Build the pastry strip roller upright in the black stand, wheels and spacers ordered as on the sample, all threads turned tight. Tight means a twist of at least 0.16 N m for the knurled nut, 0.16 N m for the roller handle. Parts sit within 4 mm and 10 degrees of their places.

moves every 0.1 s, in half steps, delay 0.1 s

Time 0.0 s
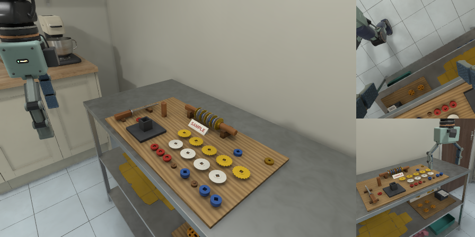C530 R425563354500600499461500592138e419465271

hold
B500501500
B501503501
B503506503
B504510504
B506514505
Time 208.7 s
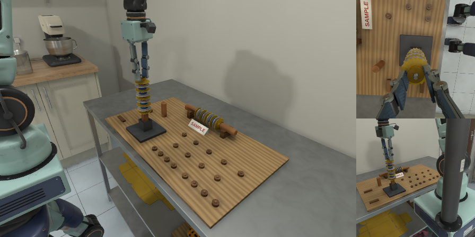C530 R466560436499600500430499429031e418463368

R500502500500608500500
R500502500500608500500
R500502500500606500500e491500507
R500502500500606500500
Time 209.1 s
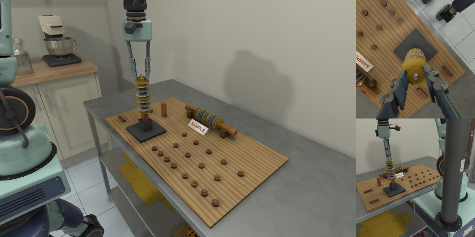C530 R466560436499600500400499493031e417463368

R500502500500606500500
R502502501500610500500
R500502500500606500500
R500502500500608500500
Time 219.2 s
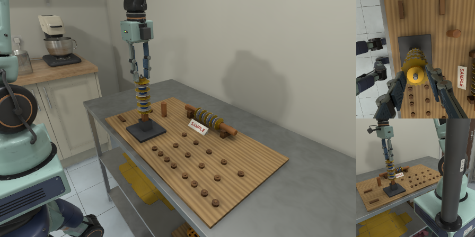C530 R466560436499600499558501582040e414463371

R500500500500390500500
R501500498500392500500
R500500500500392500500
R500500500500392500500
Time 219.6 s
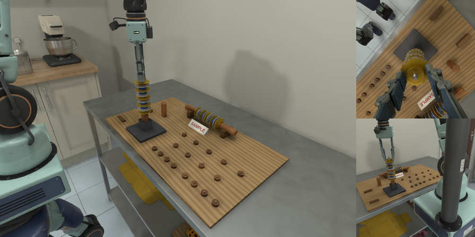C530 R466560436500600500470500595040e415463370

R500500500500394500500
R500500500500392500500
R500500500500392500500
R500500500500390500500
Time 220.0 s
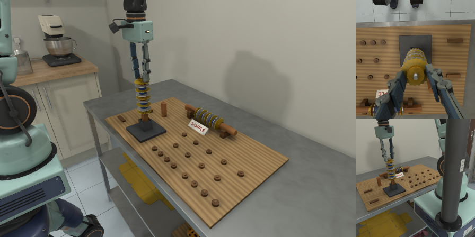C530 R466560436499600500410500544040e416463369

R500500500500392500500
R500500500498394499500
R500500500498390499500
R500502500500390500500
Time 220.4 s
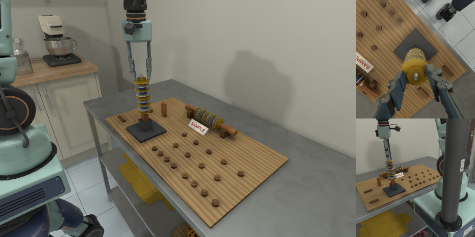C530 R466560436500600499406499465040e417463368

R500500500500392500500
R500500500500394500500
R500500500500392500500
R500500500500392500500
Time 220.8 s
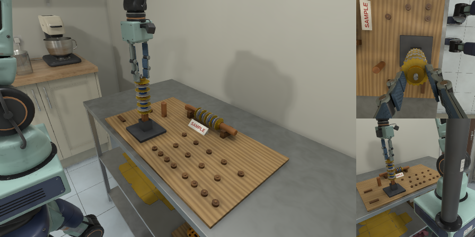C530 R466560436499600500462499407040e418463368

R500500500500392500500
R500500500500390500500
R500500500500400500500
R500500500500440500500
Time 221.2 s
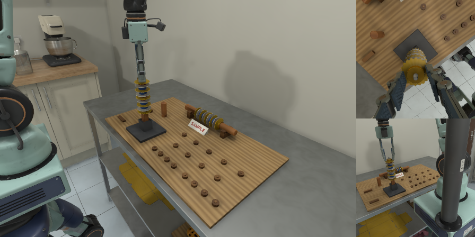C530 R466560436499600500542500409040e419463367

R500500500500478500500
hold
R500500500500500500460
hold
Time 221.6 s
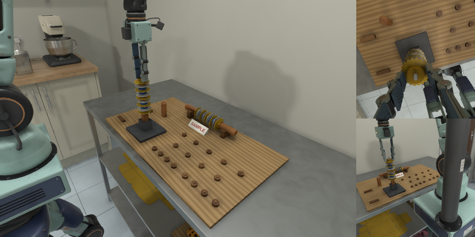C530 R466560436499600500558500418040e419463367

hold
hold
hold
hold
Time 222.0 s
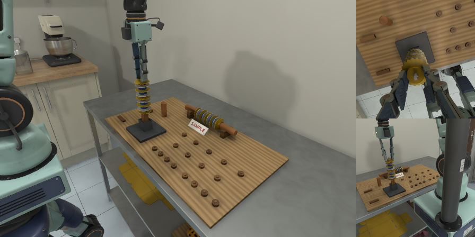C530 R466560436499600500558500418030e419463367

R500500500500504500500
R500502500500516500500
R500502500500534500500
R500502500500562500500e491500505
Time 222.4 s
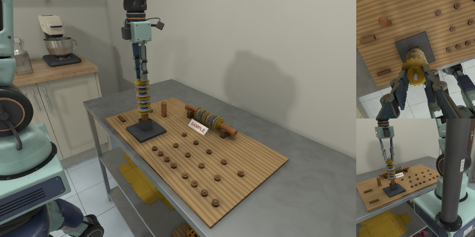C530 R466560436499600500553500415030e419463367

R500502500500590500500
R500502500500602500500
R500502500500606500500
R500502500500602500500
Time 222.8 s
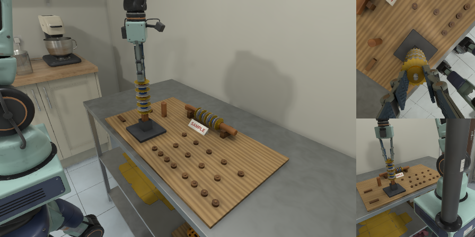C530 R466561436499600500486500401030e418463368

R500502500500604500500
R500502500500606500500
R500502500500604500500
R500502500500602500500
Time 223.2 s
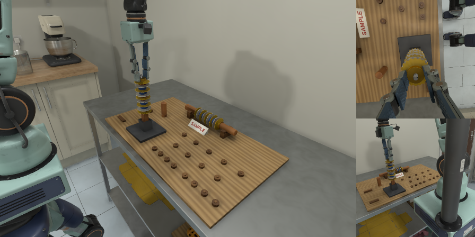C530 R466561436499600499426499433030e417463369

R500502500500606500500
R500502500500604500500
R500502500500604500500
R500502500500604500500
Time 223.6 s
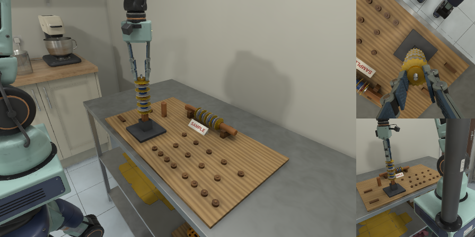C530 R466561436499600500401499514030e416463369

R500502500500606500500
R500502500500604500500
R502500501500604500500
R502500501500606500500
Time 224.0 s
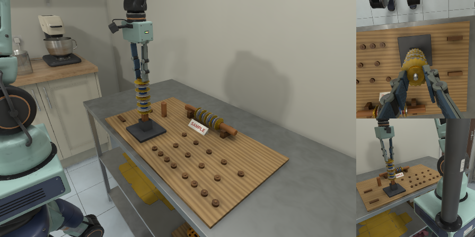C530 R466561436499600500432500574030e416463369

R500500500500604500500
R500500500500602500500
R500500500500604500500
R500500500500606500500
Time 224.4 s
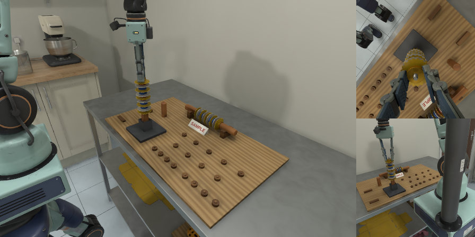C530 R466561436499600500504500600030e415463370

R500500500500604500500
R500500500500586500500e491502507
R500500500500570500500
R500500500500554500500
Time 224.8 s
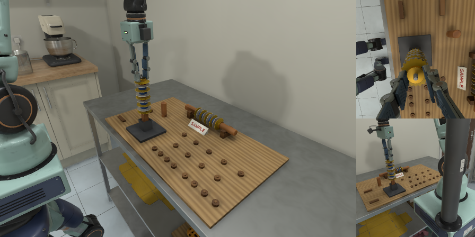C530 R466561436499600500571500571030e414463371

R500500500500542500500
R500500500500498500500
hold
hold
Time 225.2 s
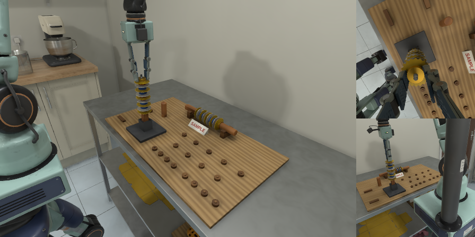C530 R466561436500600500583500555030e413463371

hold
hold
R500500500500500500512
hold
hold
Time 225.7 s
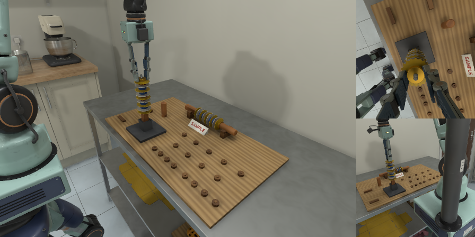C530 R466561436499600500583500556033e413463371

hold
hold
hold
R500488500
R500474500
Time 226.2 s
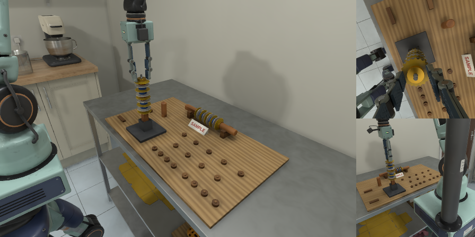C530 R466560436499600500583501556042e413463371

R501460503500498500500
R503454508500494500500
R513470522500482500500
R519488538500472500497
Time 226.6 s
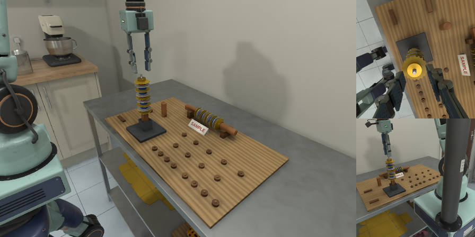C530 R467551438500600500579500561042e414463371

R524498546500466500500
R526498547500464500500
R525500545500464500500
R523500546500464500500
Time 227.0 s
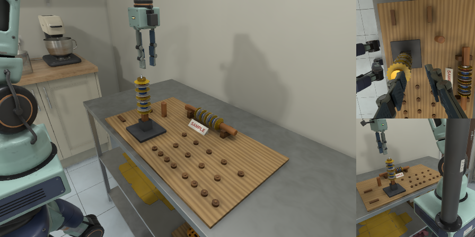C530 R472551447499600500563501578039e417466378

R524498546500464500500
R525498545500466500500
R525500545501466498500
R523502544503464499500
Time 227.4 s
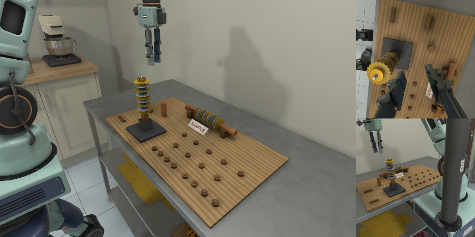C530 R478551458499600499536501593039e424472390

R520506540502464501500
R521512534500464500500
R516518530501464498500
R514524525501464498500
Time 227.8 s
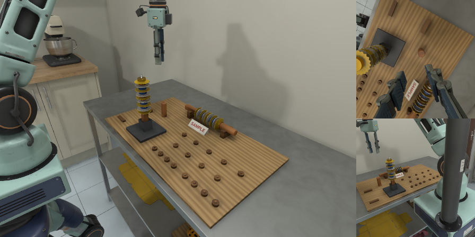C530 R482553466499600499513501599039e428477395

R510530519500466500500
R507536514500466500500
R503542508502464501500
R501548503502464501500
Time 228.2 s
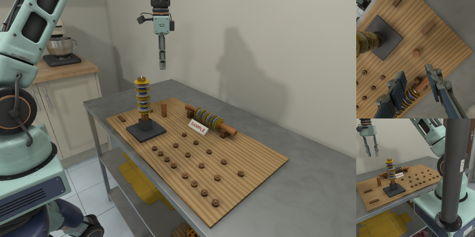C530 R484561469499600499482500598039e433481399

R502550501501464498500
R499552502501464498500
R500552500500464500500
R500552500500464500500
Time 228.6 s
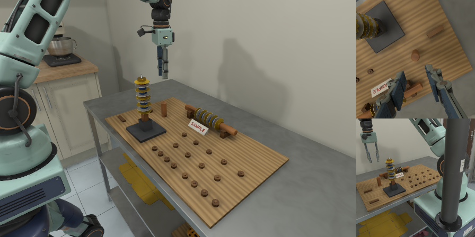C530 R484572470499600500456500590039e434482400

R500552500500466500500
R498554499500464500500
R502552501500464500500
R500552500500464500500
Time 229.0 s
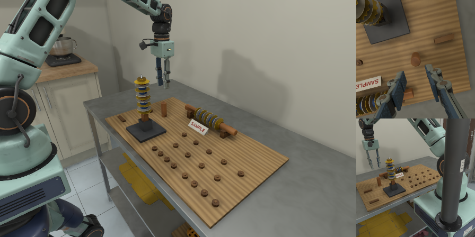C530 R484583469499600499436500577039e436484401

R500552500500466500500
R500550500500466500500
R500540500502472501500
R500530500502480501500
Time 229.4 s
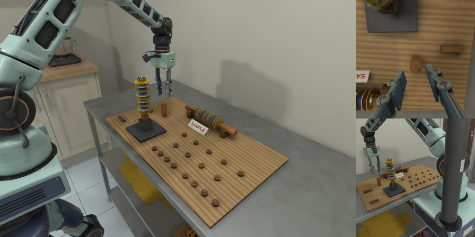C530 R484594470499600499418500558039e440487403

R501514498501488498500
R500504500
R499500502500500500500
R500500500
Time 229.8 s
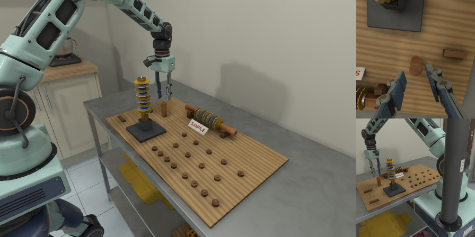C530 R484597470500600500414500551039e441488403

R501502498
R500510500
R500524500
R500538500
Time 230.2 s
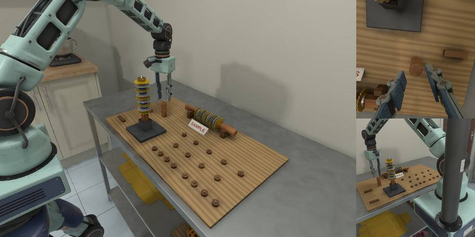C530 R484598469499600500414500552039e441489403

R500546500
R498540499
R500528500
R500516500
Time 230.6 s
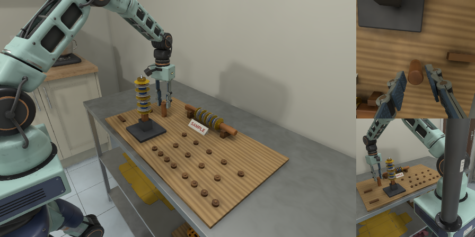C530 R484607469499600500414500552039e443492406

hold
hold
R500498500500500500478
hold
hold
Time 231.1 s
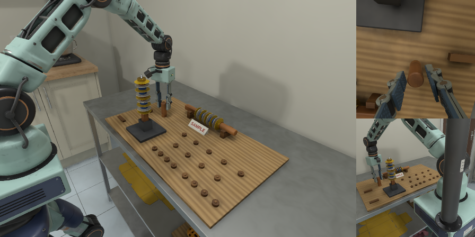C530 R484608469499600500414500552039e443493406

hold
hold
hold
hold
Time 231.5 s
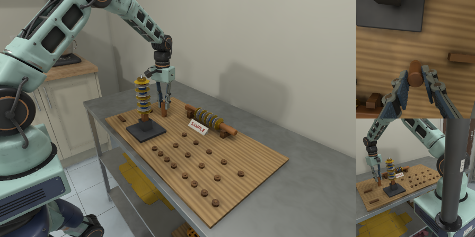C530 R484608469499600500414500552025e443493406

hold
R500486500
R498472499500496500500
R496456494500486500500
R493446486500474500500
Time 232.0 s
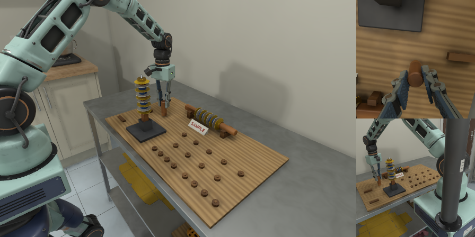C530 R484604469499600500413500549025e442490404

R490442481500466500500
R490448481500464500500
R490452481497464501500
R490450481497462501500
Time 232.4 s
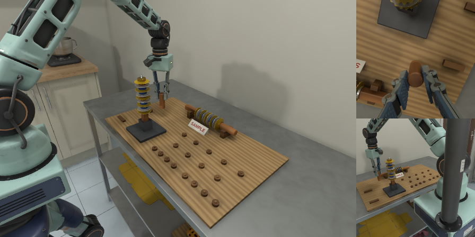C530 R482593466500600500404500529025e440484398

R488448480500462500500
R490448481500464500500
R490450481499464502500
R490452481499464502500
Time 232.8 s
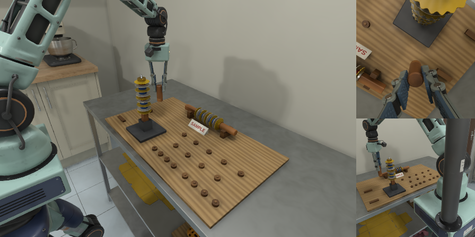C530 R480581461500600500400500497025e438477390

R490450481500464500500
R490448481498462499500
R490450483498462499500
R490450483499464502500
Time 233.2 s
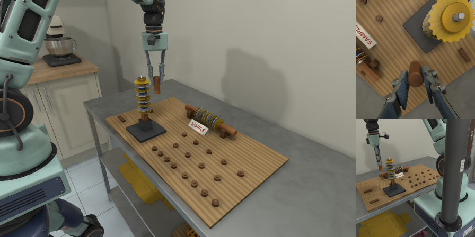C530 R477570457500600500405499469025e435473384

R490448481499464502500
R490450481500464500500
R490450481500462500500
R488450480500462500500
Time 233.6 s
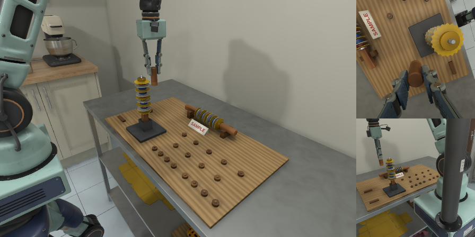C530 R475558453499600500417499444025e432469378

R490450481500464500500
R490450483499464502500
R490452481497464501500
R489456478498464499500
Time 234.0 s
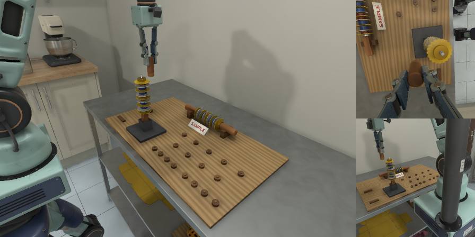C530 R473547449499600500436499423025e429467373

R486464475500462500500
R484474470500462500500
R482490465500464500500
R479502461500466500500
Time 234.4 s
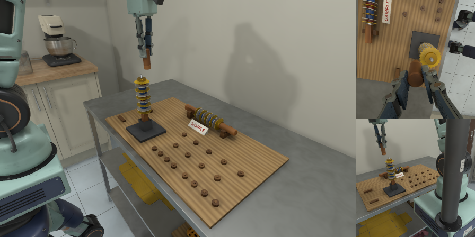C530 R470540443499600500461500408025e423464367

R481506467499470502500
R487508473497478501500
R493506486498488499500
R497502497500496500500
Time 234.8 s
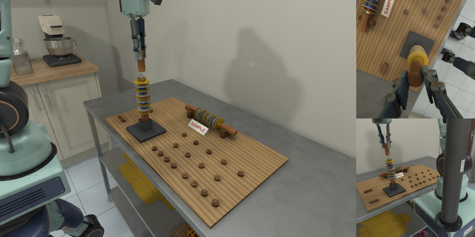C530 R466541437499600500479499402025e419462363

hold
hold
hold
R500502500
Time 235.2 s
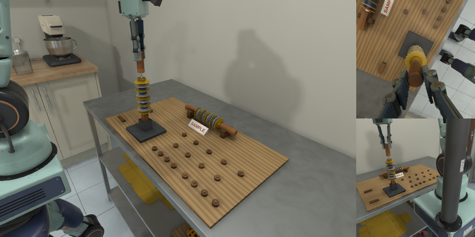C530 R466542436499600500481499402025e419462363

R501506498
R501510498
R500510500
R500510500
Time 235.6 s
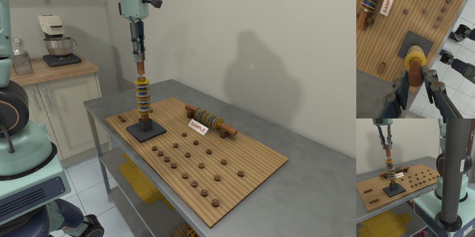C530 R466543436499600500481499402025e419462363

R500510500
R500510500
R500508500
R500506500
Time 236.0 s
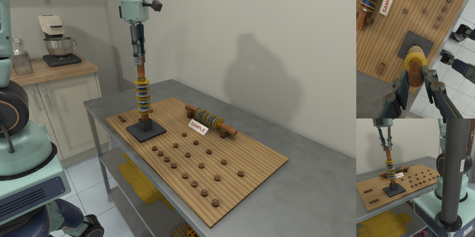C530 R466546436499600500481499402025e419462363

R500506500
R500506500
R500500500
hold
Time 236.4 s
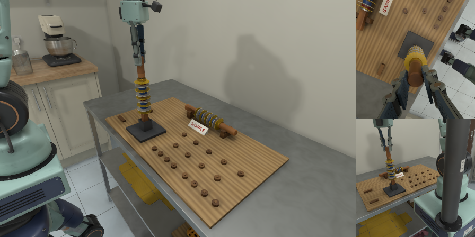C530 R466546436499600500481500402025e419462363

hold
hold
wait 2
R502502501500516500504
R502502501500536500500
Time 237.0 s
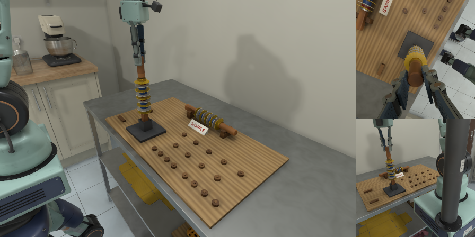C530 R466546436499600500479500402025e419462363

R500502500500566500500
R499502502500594500500
R499502502500608500500
R500502500500610500500
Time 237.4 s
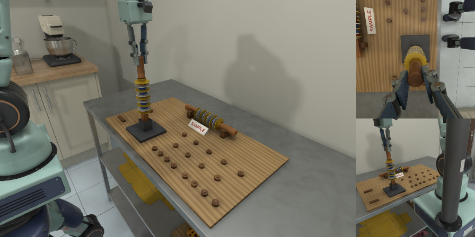C530 R466546436499600500430499428026e419462364

R500502500500610500500
R500502500500612500500
R500502500500612500500
R500502500499604502500
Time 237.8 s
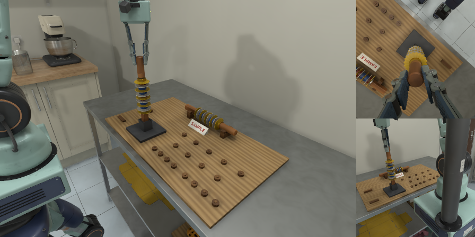C530 R466546436499600500400499503026e418462364

R500502500499580502500
R500502500500552500500
R500502500500540500500
R500502500500536500500
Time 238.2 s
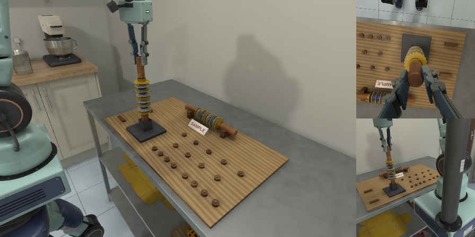C530 R466546436499600500418499557026e418462364

R501502503500536500500
R499502502500542500500
R500502500500566500500
R500502500500594500500
